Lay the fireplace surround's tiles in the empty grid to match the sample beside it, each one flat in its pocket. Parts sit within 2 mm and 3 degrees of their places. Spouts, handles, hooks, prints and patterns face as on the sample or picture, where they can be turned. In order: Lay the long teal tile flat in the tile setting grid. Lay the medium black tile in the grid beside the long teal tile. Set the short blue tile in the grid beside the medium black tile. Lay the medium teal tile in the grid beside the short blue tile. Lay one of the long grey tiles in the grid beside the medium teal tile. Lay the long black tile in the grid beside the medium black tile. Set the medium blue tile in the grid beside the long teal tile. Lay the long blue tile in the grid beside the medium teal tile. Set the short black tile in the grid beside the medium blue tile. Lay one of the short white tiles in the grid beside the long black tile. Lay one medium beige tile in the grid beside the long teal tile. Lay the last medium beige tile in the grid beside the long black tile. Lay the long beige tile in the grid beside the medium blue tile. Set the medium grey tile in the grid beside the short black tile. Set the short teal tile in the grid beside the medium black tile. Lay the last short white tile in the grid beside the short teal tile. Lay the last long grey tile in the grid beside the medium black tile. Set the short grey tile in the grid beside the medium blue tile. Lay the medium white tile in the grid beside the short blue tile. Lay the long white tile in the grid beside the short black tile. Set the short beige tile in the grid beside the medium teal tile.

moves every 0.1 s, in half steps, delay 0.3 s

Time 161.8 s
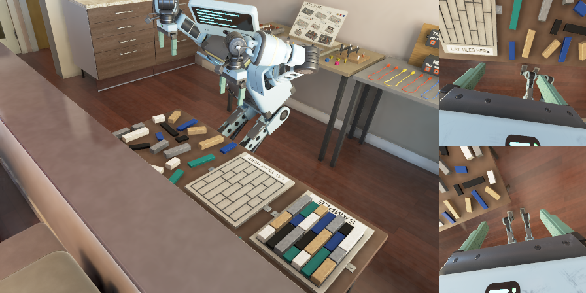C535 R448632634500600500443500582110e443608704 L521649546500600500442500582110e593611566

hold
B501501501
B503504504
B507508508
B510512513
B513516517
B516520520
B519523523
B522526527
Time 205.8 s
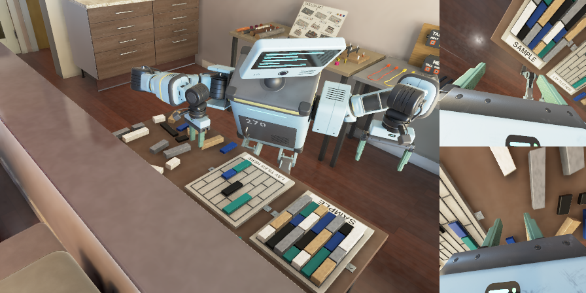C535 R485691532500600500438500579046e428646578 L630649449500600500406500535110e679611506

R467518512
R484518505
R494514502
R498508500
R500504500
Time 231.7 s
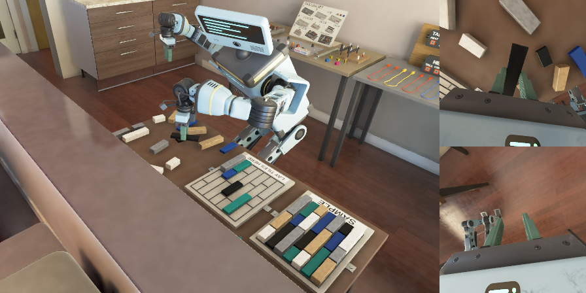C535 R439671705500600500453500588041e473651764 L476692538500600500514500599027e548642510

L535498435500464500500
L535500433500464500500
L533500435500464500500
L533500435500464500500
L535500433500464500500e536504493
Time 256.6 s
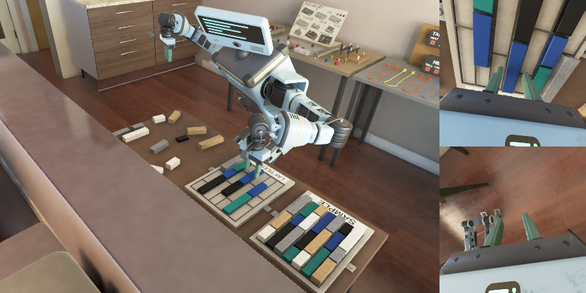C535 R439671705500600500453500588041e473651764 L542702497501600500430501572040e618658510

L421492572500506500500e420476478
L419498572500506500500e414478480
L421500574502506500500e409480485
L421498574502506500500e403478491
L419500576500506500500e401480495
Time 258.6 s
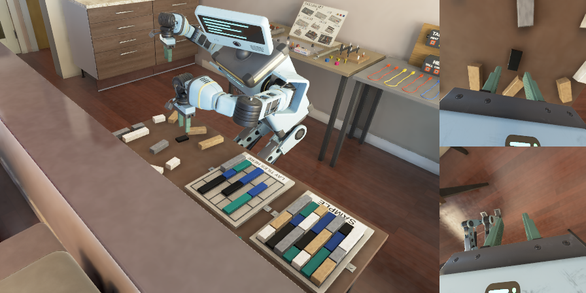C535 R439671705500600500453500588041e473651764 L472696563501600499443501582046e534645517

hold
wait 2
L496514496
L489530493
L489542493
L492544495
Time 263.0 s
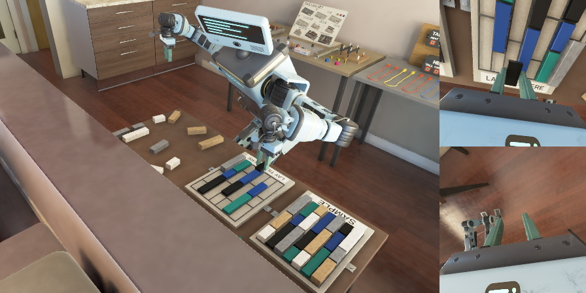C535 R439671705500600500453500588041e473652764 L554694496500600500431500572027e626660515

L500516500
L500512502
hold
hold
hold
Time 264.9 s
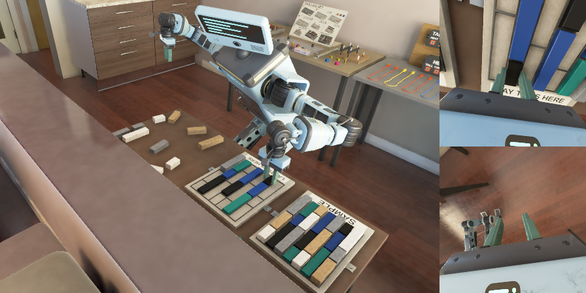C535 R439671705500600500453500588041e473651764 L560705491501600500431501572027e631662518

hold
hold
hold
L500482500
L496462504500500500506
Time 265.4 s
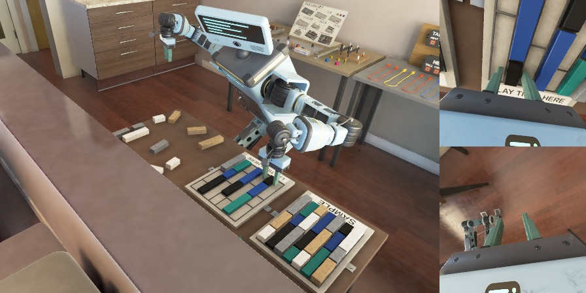C535 R439671705500600500453500588041e473651764 L560705491501600500431501572040e631662518

L483444515
L466438533
L445454550500502500500
L430476563
L425492570500504500500
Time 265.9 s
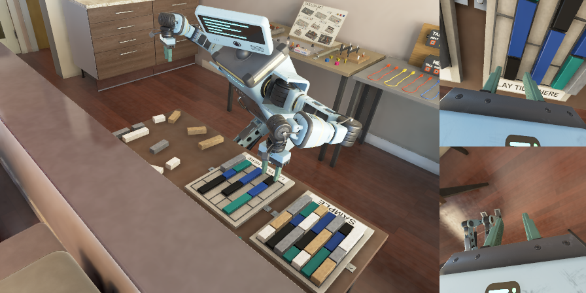C535 R439671705500600500453500588041e473651764 L558698492500600500431501572046e629661517

L423498574
L421500574502504500500
L421500572502506500500
Re500502500 L421500572e414474474
L423500572500504500500e406468481
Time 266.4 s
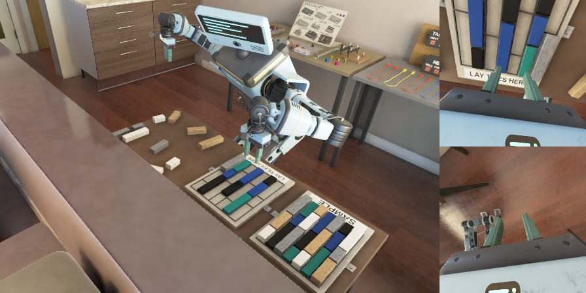C535 R439671705500600500453500588041e473651764 L540691509501600499432501574046e615657509

L423498572500506500500
L421500574
L421500572502504502500
L423500572500506502500
L423500572e397478513
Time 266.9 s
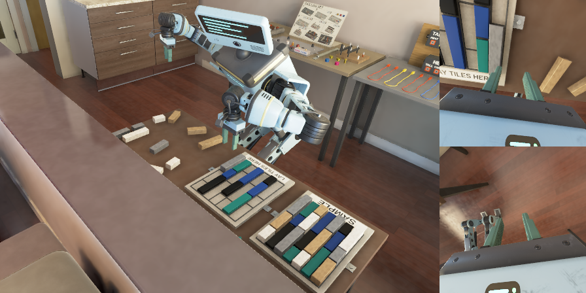C535 R439671705500600500453500588041e473652764 L519691529501600499436502577046e590650502

L421500572500504500500e395480522
L421498572502506500500e396484530
L423500572e404484535
L423500572500504502500
L423500572500504502500
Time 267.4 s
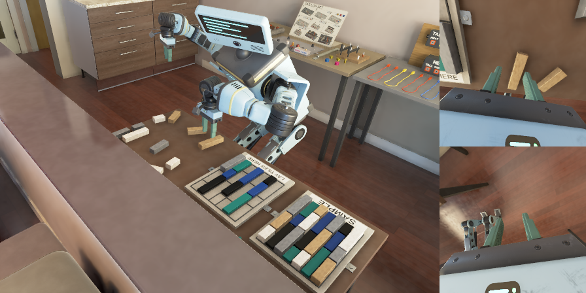C535 R439671705500600500453500588041e473651764 L498691549501600499439502579046e560644505

L421498572500506502500
L423500572
L423500572500504500500
L423500572500504502500e423494574
L421500572500506502500e431492577
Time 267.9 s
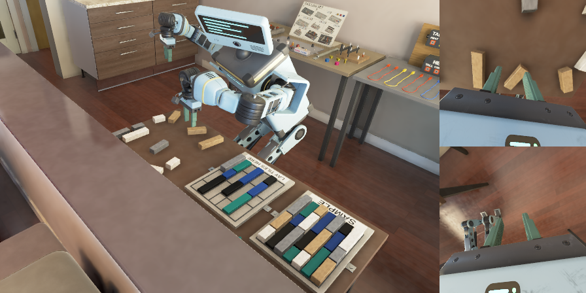C535 R439671705500600500453500588041e473652764 L477691569501600499442501582046e534642517

L423500572e436500581
L423504570500504502500e440502587
L427508565
L442516554
L457520539
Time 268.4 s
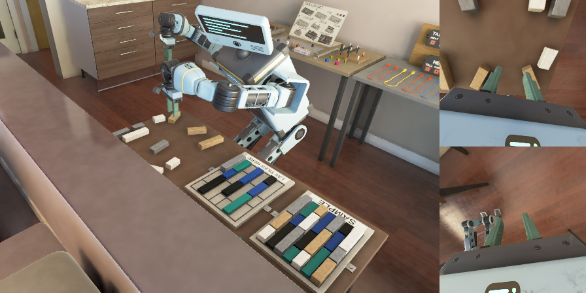C535 R439671705500600500453500588041e473651764 L455691589501600499446501584046e513641538

L473522520
L489520509
L496516502
L498510500
L500506500
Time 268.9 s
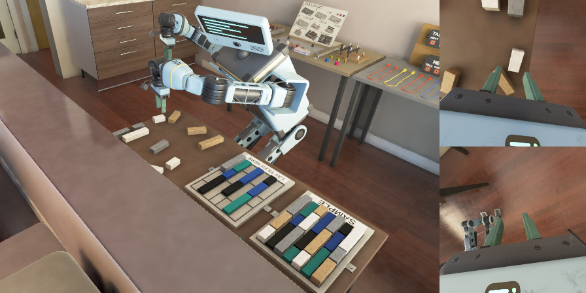C535 R439671705500600500453500588041e473652764 L441696602500600499447501585046e503644556

hold
hold
hold
hold
L496510496
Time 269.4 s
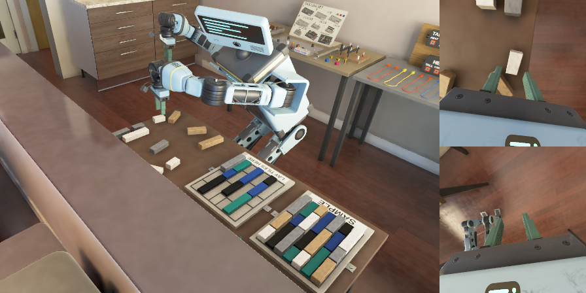C535 R439671705500600500453500588041e473652764 L441698602500600499447501585046e503646556

L489522493
L490532495
L492534497
L496526496
L498516498
L500508500
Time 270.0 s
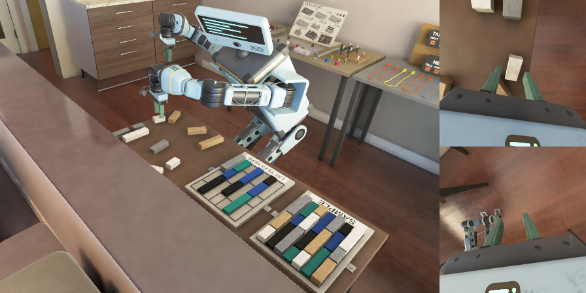C535 R439671705500600500453500588041e473652764 L439704601500600499447501585046e502649556

hold
hold
L500500500500500500475
hold
hold
hold
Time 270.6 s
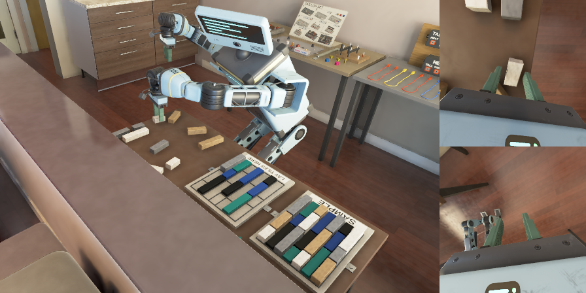C535 R439671705500600500453500588041e473652764 L439706601500600499447501585046e502651556

hold
L500500500500500498492
hold
L500500500500500500500
hold
L500498500
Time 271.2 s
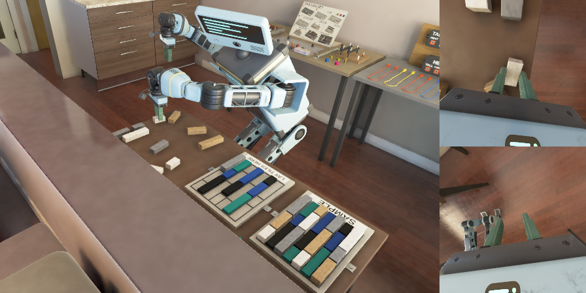C535 R439671705500600500453500588041e473652764 L439706601500600499447501585027e502651556

L500482500
L502460498
L509438483
L517428463500498500500e522456466
L529444434
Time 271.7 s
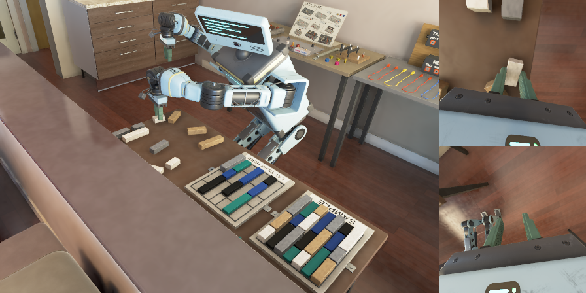C535 R439671705500600500453500588041e473652764 L439705601500600499447501585027e502650556

L542468413500496500500
L545488403500494500500
L545496401500494498500e556496420
L545500401500494498500e561498423
L545500403e561504429
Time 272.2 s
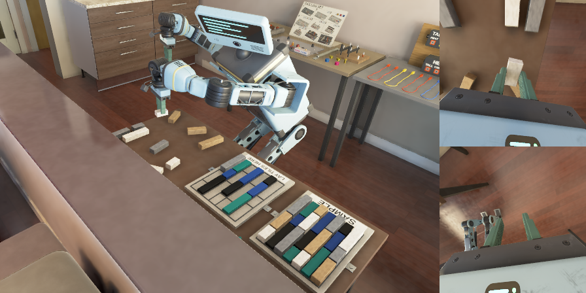C535 R439671705500600500453500588041e473652764 L445691588500600499445501584027e509642544

L547500400500494500500e562504435
L547500400500494498500e566504441
L545498401500494498500e566504447
L545500403500494500500e563506453
L545500403500494500500e567504457
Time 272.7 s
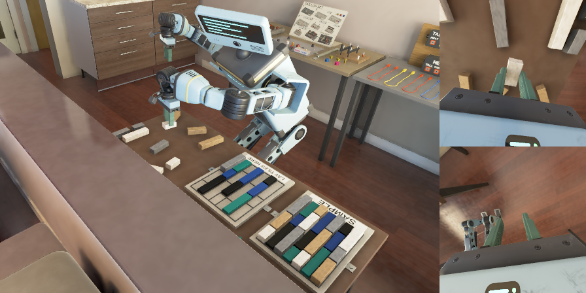C535 R439671705500600500453500588041e473652764 L459691558500600499440500580027e529643521

L545500403500494500500
L545498401500494500500
L547500400500494498500
L547500400
L545500403498496500500e553502482
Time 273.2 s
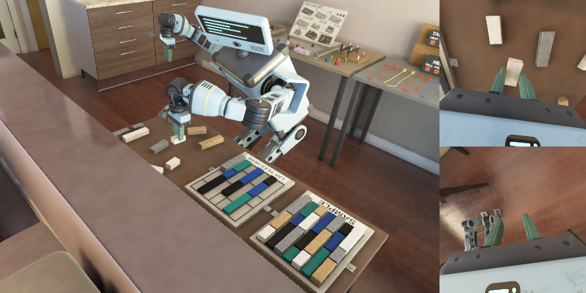C535 R439671705500600500453500588041e473652764 L470690533500600500436500577027e544644511

L545500401498494500500e553500484
L545500401500494500500
L545504403500494500500
L543510407
L535518423
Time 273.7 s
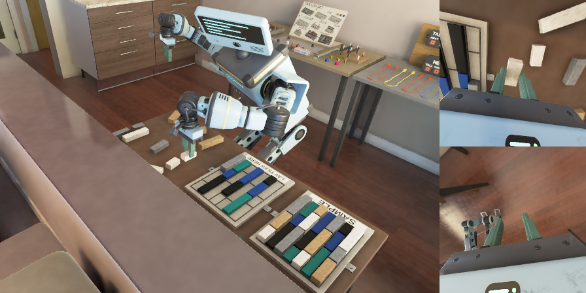C535 R439671705500600500453500588041e473652764 L482691506501600500433501574027e559646505

L524526446500498500500
L512526473
L505522492
L500518500e504500500
L498512500
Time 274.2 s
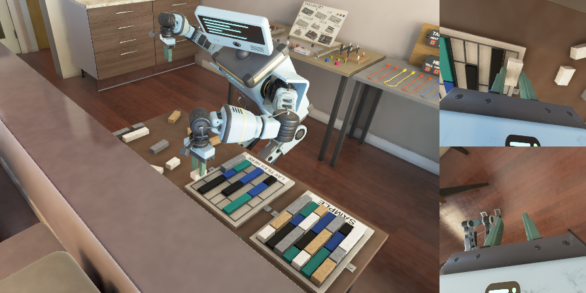C535 R439671705500600500453500588041e473652764 L492694484501600500430500572027e566650503

hold
hold
hold
hold
hold
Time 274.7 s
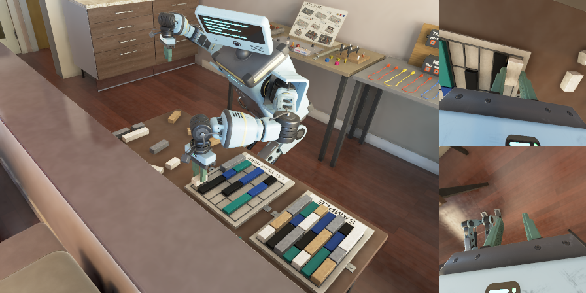C535 R439671705500600500453500588041e473651764 L493699483501600500430501572027e567651503

L500508502
L500518502
L500520500
L500516500
L500512500
L500510500
hold
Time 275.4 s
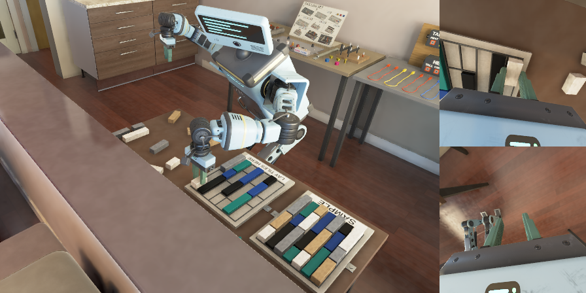C535 R439671705500600500453500588041e473652764 L493702483501600500430501572027e567652502

hold
hold
L500504500500500498513
L500502500
L500498500500500500500
hold
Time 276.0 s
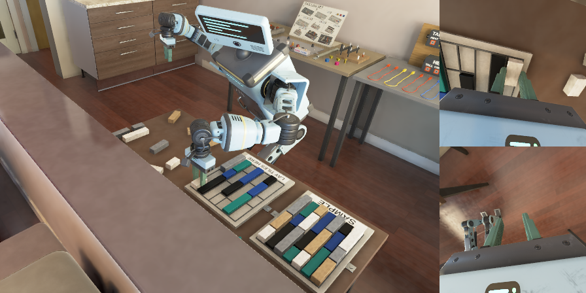C535 R439671705500600500453500588041e473652764 L493703483500600500430501572027e568653502

L500496500
hold
hold
hold
L500482500
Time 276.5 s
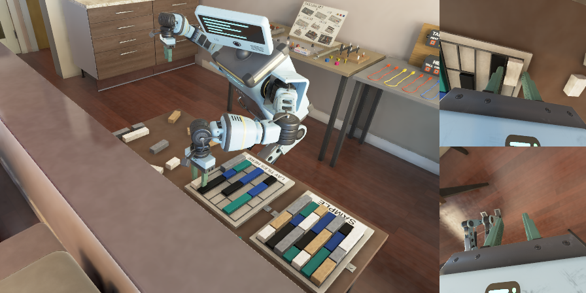C535 R439671705500600500453500588041e473652764 L493703483501600499430501572040e567652502

L500464504500500500506
L498450528500502500500
L498450558500506500500
Re500502500 L496464585500512500500e506482502
L495484599500516500500e504484502
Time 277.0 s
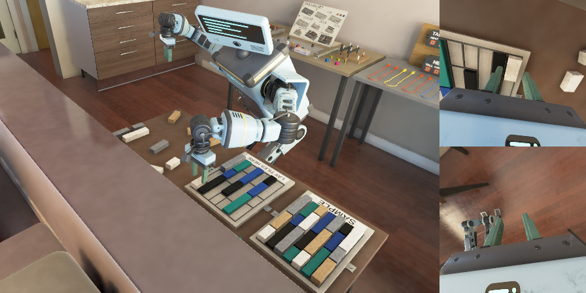C535 R439671705500600500453500588041e473652764 L493698484501600499430501572046e567651503

L496494605500520500500
L496498607502520500500
L494502609502520498500
L494502609502520498500
L494500607502520500500e469490508
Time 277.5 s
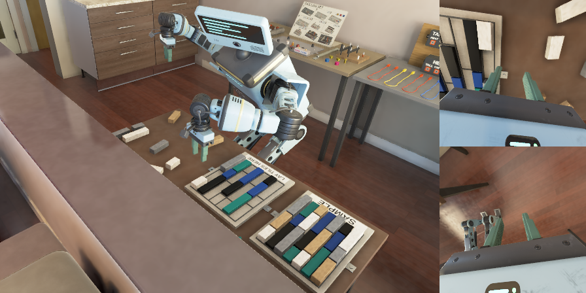C535 R439671705500600500453500588041e473652764 L491691508500600499441501581046e568647503

L496500607502522500500e465484511
L496500607500522500500e455490513
L494500607500520500500e449492516
L494500607502520500500e445488520
L494500607502520500500
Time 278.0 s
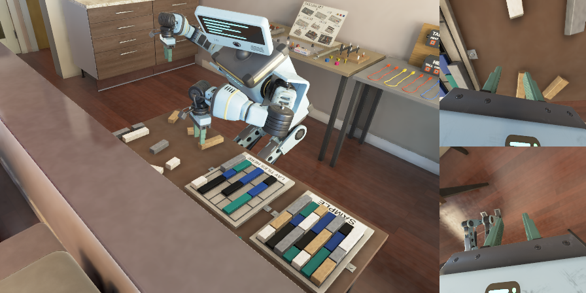C535 R439671705500600500453500588041e473652764 L490691538501600499458501591046e561645505

L495504603500518500500
L495508599500516500500
L496514583502512500500
L496520560502506500500
L498522534
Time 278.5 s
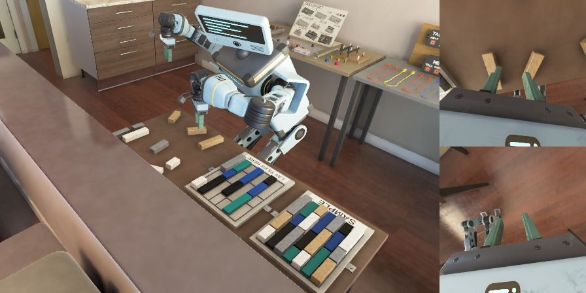C535 R439671705500600500453500588041e473651764 L489692567501600499475501597046e545643511

L499522516
L498516506e498498502
L498510502e500498500
L500504500
hold
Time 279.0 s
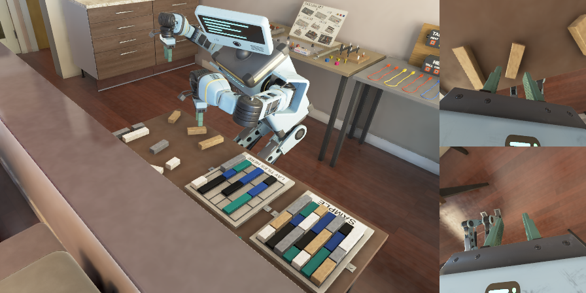C535 R439671705500600500453500588041e473652764 L488697578501600500479501598046e534644517

hold
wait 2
L494512498
L490524497
L490532497
L490532497
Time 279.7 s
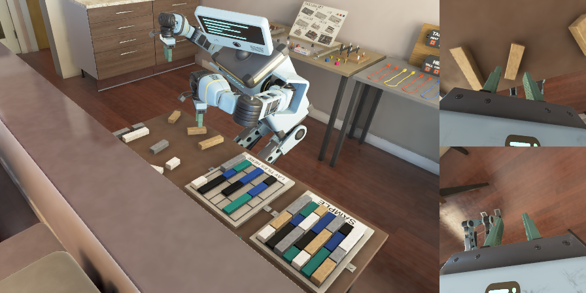C535 R439671705500600500453500588041e473652764 L488698578501600500479501598046e534644516

L494526498
L498516500
L500508500
hold
hold
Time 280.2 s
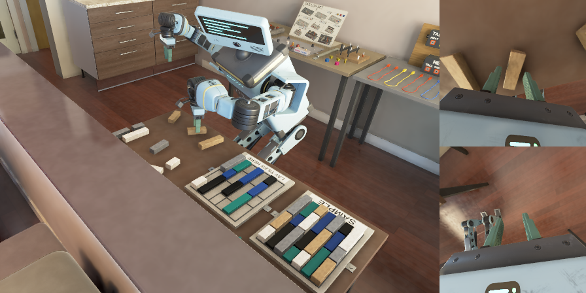C535 R439671705500600500453500588041e473652764 L486705578501600500479501598046e533648517

L500500500500500500475
hold
hold
hold
hold
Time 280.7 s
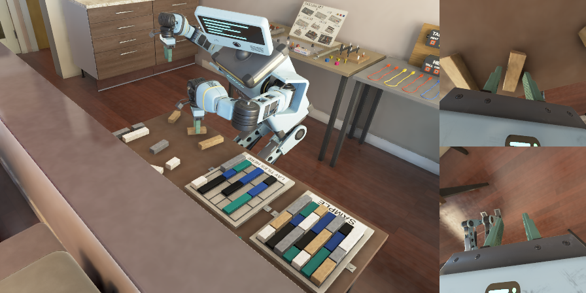C535 R439671705500600500453500588041e473652764 L486706578501600500479501598038e533649517

L500500500500500500493
L500500500500500500504
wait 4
L500482500
L502462498
L505440484
L512430465500498500500e535464485
L522444438500494500500e556474472
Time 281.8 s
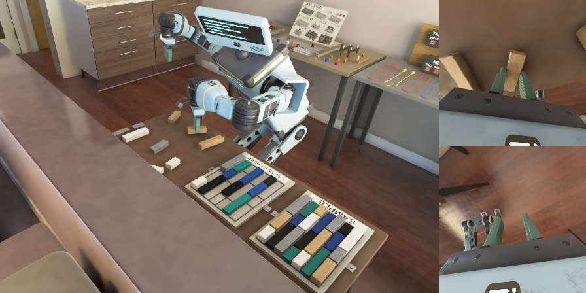C535 R439671705500600500453500588041e473652764 L486704578501600500479500598028e533648517

L530466414500490500500e575494460
L535484403500488500500e583506460
L535494401500488500500e586512464
L535500399498486500500e586512470
L535502399498486500500e582514476
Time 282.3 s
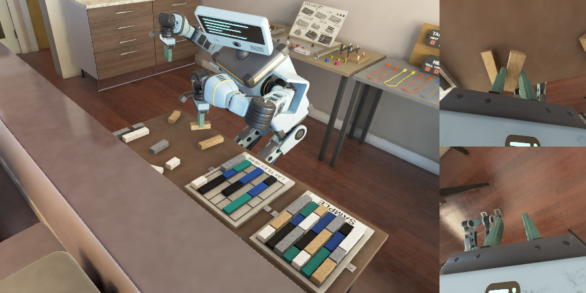C535 R439671705500600500453500588041e473652764 L491691562500600500473500596028e545643511

L535500401500486500500e579512482
L535498401500486498500
L535498401500486498500
L535500401498486500500
L535500399498486500500
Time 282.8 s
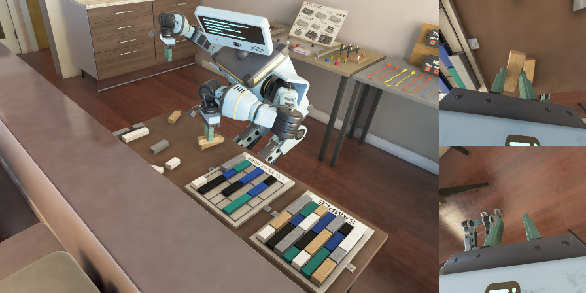C535 R439671705500600500453500588041e473652764 L500690535500600500461500592028e568646503

L533500401500486500500
L533498403500486500500
L535498401498486500500
L535500401498486500500e528502504
L535500401500486500500e522498504
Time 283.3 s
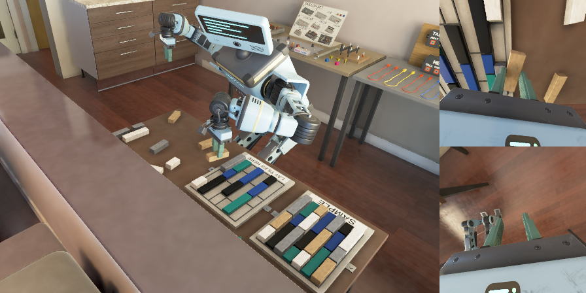C535 R439671705500600500453500588041e473652764 L510691508501600500450500586028e584651502

L533498401500486500500
L533498401498486500500
L533498401498486500500
L535500401498486500500
L533506403498490500500
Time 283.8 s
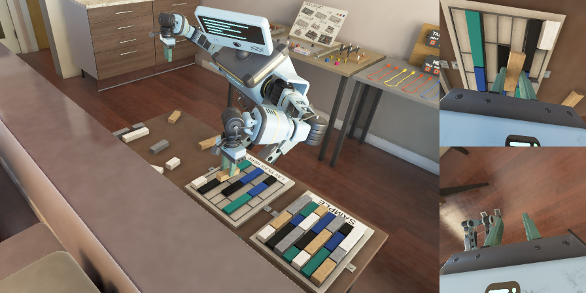C535 R439671705500600500453500588041e473652764 L519690481501600501438500579028e592652502

L530512410500492500500
L523518426e474496498
L514526451498498500500e484498497
L506526475e496504498
L499522492e500506500
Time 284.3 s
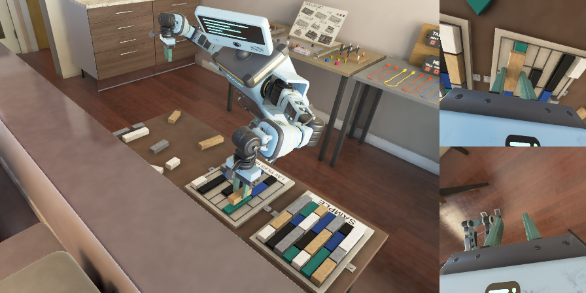C535 R439671705500600500453500588041e473652764 L528692455501600501431500572028e589652502

L498514500
L498508502
L500504500
hold
hold
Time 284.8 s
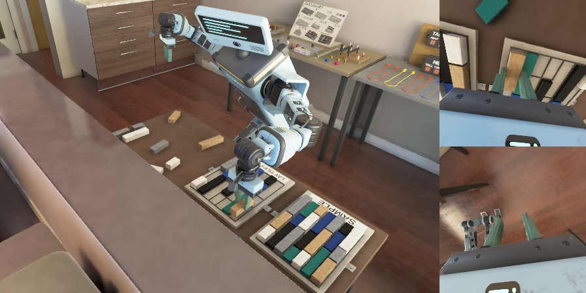C535 R439671705500600500453500588041e473652764 L530698450501600500430501572028e587653502

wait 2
L498508502
L498518502
L500520502
L500514502
L498510500
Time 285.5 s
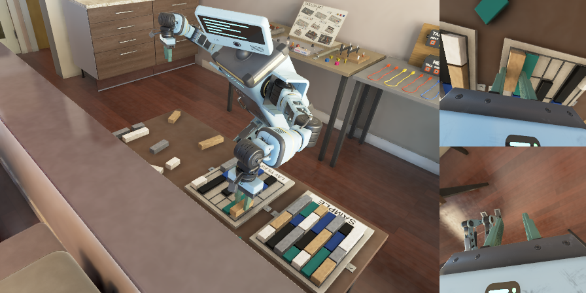C535 R439671705500600500453500588041e473652764 L530699450501600500430501572028e587653502

L498510500
hold
hold
hold
L500504500500500500513
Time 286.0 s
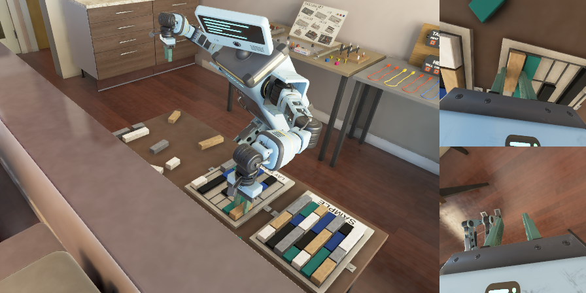C535 R439671705500600500453500588041e473652764 L530703450501600500430501572028e587654502

hold
L500500500
hold
hold
hold
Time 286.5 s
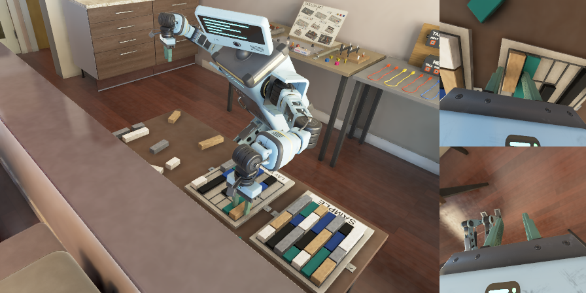C535 R439671705500600500453500588041e473652764 L529704451501600500431501572041e587655501

L500480498
L498460504500500500506
L486448529
L474450558500498500500
L464466581500496500500
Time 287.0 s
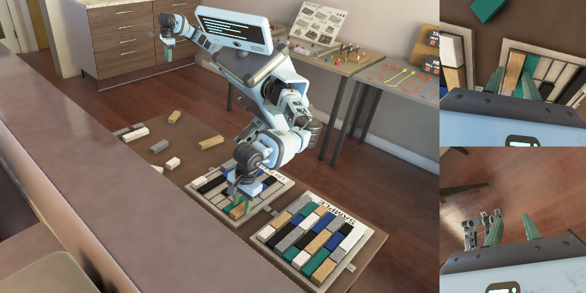C535 R439671705500600500453500588041e473652764 L529699451501600500430501572047e587653502

Re500500498 L457484595500494500500e510492501
L453496602500492498500
L453500602502490500500
L453502602502490500500
L455502599502490500500
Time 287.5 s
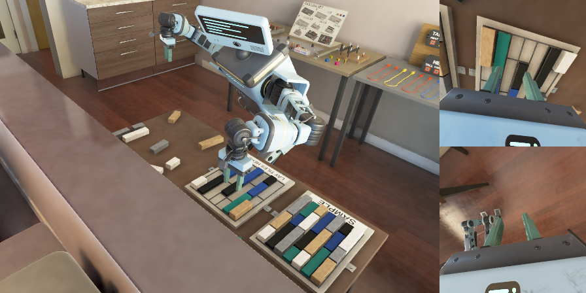C535 R439671705500600500453500588041e473652764 L521691470501600499428501569047e589652502

L453500604502490500500e472492500
L453500604500488500500e464484501
L451500602500490500500
L453500600502490500500
L453500600502490502500
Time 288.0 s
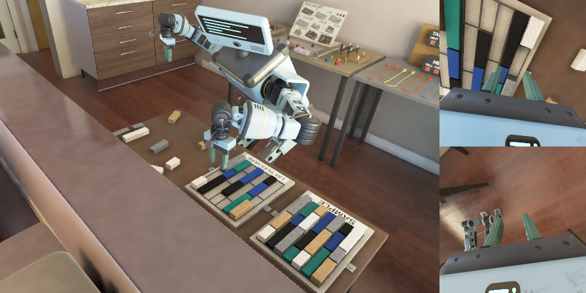C535 R439671705500600500453500588041e473652764 L508691498501600499422501562047e585651502

L453500600500488502500
L453500602500488500500e433484511
L453500602502490500500e427484515
L453500602502490500500e425484519
L453500602502490500500e420486526
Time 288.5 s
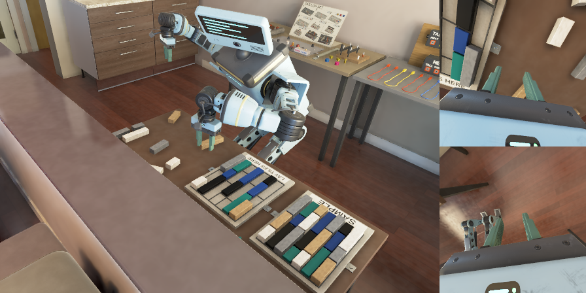C535 R439671705500600500453500588041e473652764 L495691525500600499416501554047e571648502

L453500602500490500500e418484532
L453500602500488500500e417486538
L453498602500488502500e415486546
L455500599500490502500e418488552
L453500602502490500500e420488558
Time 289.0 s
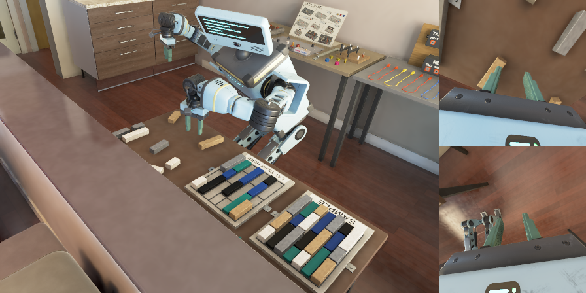C535 R439671705500600500453500588041e473652764 L483691553501600499411501545047e549644509

L453498602502490500500
L453500600500490500500
L453502600500490502500
L455504599500492502500
L457506595500494500500e442496582
